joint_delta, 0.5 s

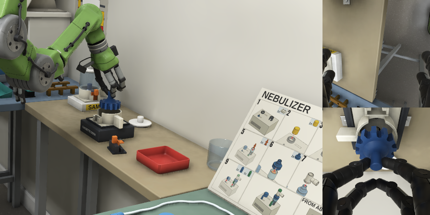R joints -25 -24 64 78 128 116 79, 512 -60 148, 44 -5 -90, 11 99 0, 11, tips 18 -13 146, 18 14 146, -18 5 146, -18 -5 146. L joints -10 -23 4 145 136 126 142, 363 146 121, 42 -8 -91, -91 5 -42, 126, tips 18 74 147, 18 -74 147, -18 -74 147, -18 74 147. Torso joints 798. Base. Camera -558 -1338 579, 68 68 -28, 72 -69 9

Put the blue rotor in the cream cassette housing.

R497500484504507480515489t500522489i500469483m500471480r500528482 Li500500500m500500500 B500500500
